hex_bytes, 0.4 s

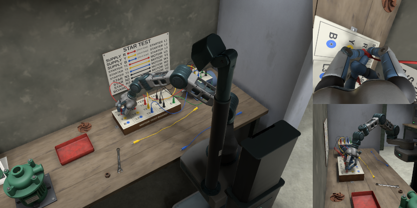R -286 1154 1234, -46 87 16, -8 -22 97, 0, tips 0 -16 157, 24 0 161, 0 -24 98, 2 0 146. Base. Camera 2006, -4 67 74, 100 7 0

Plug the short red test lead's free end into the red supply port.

8077EB80976C7B890CFFF800800800800800800800800800800800800800800800
